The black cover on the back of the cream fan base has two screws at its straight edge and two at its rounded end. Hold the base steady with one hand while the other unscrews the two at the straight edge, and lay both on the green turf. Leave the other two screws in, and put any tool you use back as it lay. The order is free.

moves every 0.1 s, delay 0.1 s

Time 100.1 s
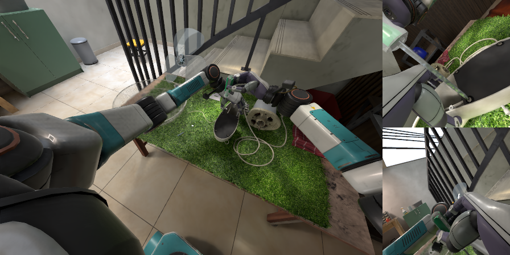C551 R536568360403522505499475597016t516531621i521562623m504561622r488559619l473559608e593566252 L552613371524597508411518542071t515494622i522404621m504412623r487414619l472412605e464575324

R499505500498481497500 L500500500
R499502499499489498500
R500500498t497525489m501495498r500496499 L500500500
R502500497500504500500 L500500500
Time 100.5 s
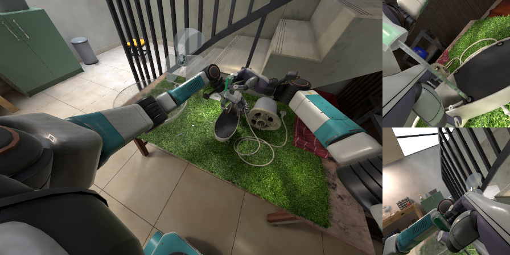C551 R536568360404525484478476595016t516531621i521562623m504561622r488559619l473559608e584558265 L553613371524597508411518542071t515494622i521404621m504411623r487413619l472412605e465574324

R502501496501512501500
R502501495501517503500
R500501495501519503500
R499501495502519503500
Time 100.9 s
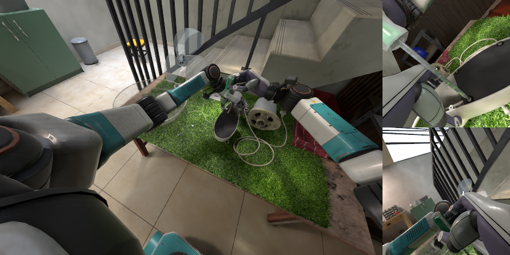C551 R536568360403522503497475597016t515531621i521562623m504561623r487559620l473559608e591563256 L552613371524597508411518542071t515494622i522404621m504411623r487413619l472412605e464574324

R500501494502518503500
R500501495502518503500
R500501496502518503500
R500501496502517503500
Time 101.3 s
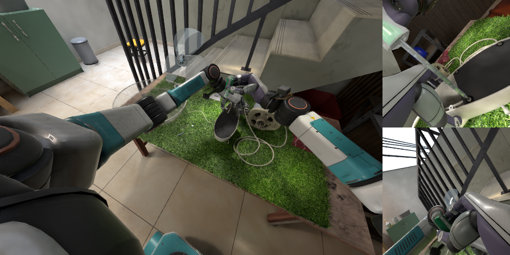C551 R536568359407518533528473592016t515531621i521562623m504562623r487559620l473559608e598569244 L552613371524597508411518542071t515494622i522404621m504411623r487413619l472412605e464574324

R499501495502518503500 L500500500
R498500496502519503500
R498500496502520503500t500525490i500482495r500495498
R498501496502522504500e494510497
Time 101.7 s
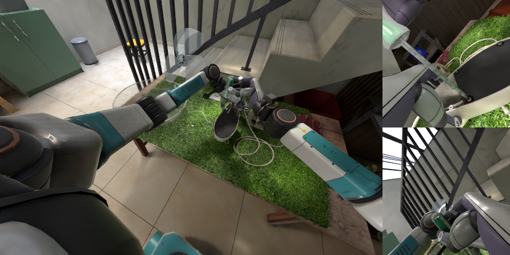C551 R536568359418513555551473582016t515531621i521562623m504561623r487559620l473559608e599571240 L552613371524597508411518542071t515494622i522404621m504411623r487413619l472412605e464574324

R498500496502524504500
R497500496503526504500t499526489i498485495r500497499
R496500496503527504500e470527507
R496501497503527504500e464526511
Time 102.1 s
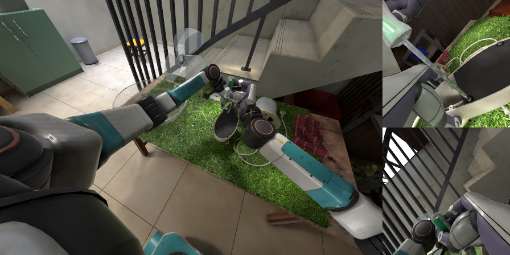C551 R537568358447506584581475553016t515530622i521561622m504561622r486558619l473559608e590580241 L552613371524597508411518542071t515494622i522404621m504411623r487413619l472412605e464574324

R496501498503528504500e458525514
R496501498502528504500e452522516
R496501499502528504500e449517518
R496501500502527504500t501527489i500484495m500496499e450510519 Li499505501r501502500
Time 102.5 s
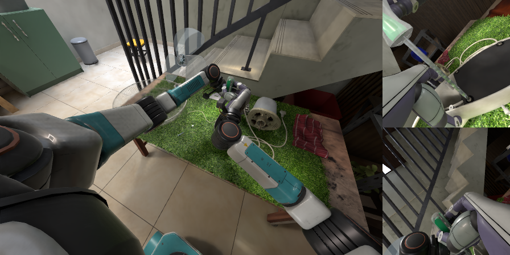C551 R536568358485501599597479515016t515530622i521561622m504561622r486558619l473559608e571590248 L552613371524597508411518542071t515494622i522404621m504411623r487413619l472412605e464574324

R496501500502525504500e458501522
R497501500502520503500e471493523
R498501500502515502500e482489520
R499500500501509501500
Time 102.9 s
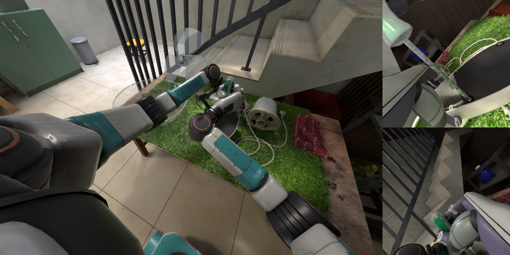C551 R536568357512499599598483488016t515530622i523562623m504561623r486559619l473559608e559589254 L552613371524597508411518542071t515494622i521404621m504411623r488414619l472412605e464574324

hold
R501500501 L501500499
R500500501 L500500500
Rt500526489i498484495r501496498
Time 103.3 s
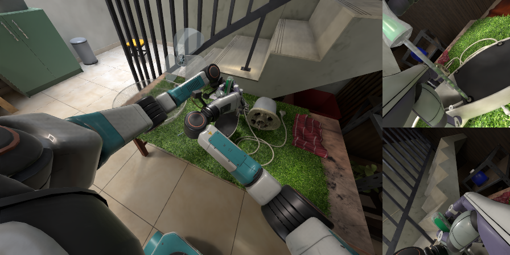C551 R536568358517498598597484483016t515530622i523562623m504561623r486559619l473559608e557587257 L552613371524597508411518542071t515494622i521404621m504411623r488414619l472412605e464574324

hold
hold
hold
R501503500e503498502
R501506500500499499500e508495502
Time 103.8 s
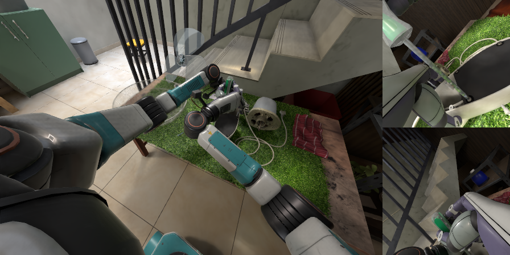C551 R536568358517498598597484483016t515530622i522562623m504561623r487559619l473559608e557587257 L552613371524597508411518542071t515494622i521404621m504411623r488414619l472412605e464574324

R502505501499492498500e520496496
R504504501498484498500e531500487
R506504502497476497500e544498480
R506503502497471495500e554491477
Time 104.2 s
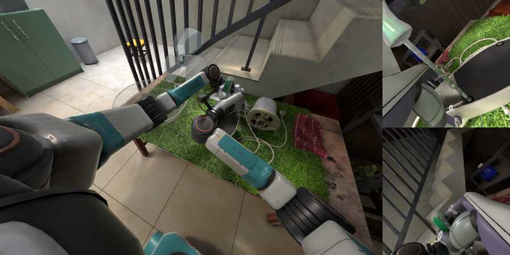C551 R536568358496499600598481504016t516530622i522562623m504561623r487559619l473559608e570585254 L552613371524597508411518542071t515494622i521404621m504412623r488414619l472412605e465575324

R506504502497468495500e553489473
R505504503496466495500i498483495r501497499e544494468
R504503503496465494500e534496469 L500500500
R504503502497466494500e530490476
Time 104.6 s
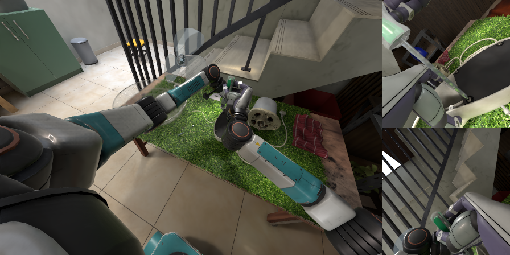C551 R537568359456505590587475544016t516530622i522562623m504561623r487559619l473559608e585582245 L552613371524597508411518542071t515494622i521404621m504412623r488414619l472412605e464575324

R504503503497468495500e529480487
R504503503497469495500e524477496
R503503503497471496500e515482502
R503504503497474496500
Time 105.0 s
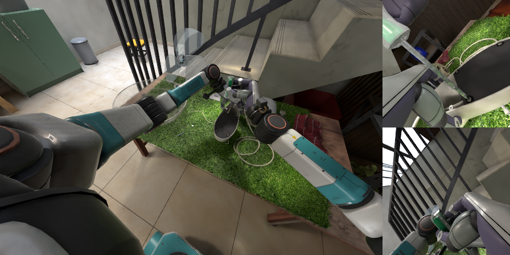C551 R536568359418512556552472581016t516530622i521561623m504560623r488558618l473559608e598574240 L552613371524597508411518542071t515494622i521404621m504412623r488414619l472412605e464575324

R502504504497476496500
R501504503498477496500 L500500500
R500504503498477496500
R500504503498477496500 L500500500
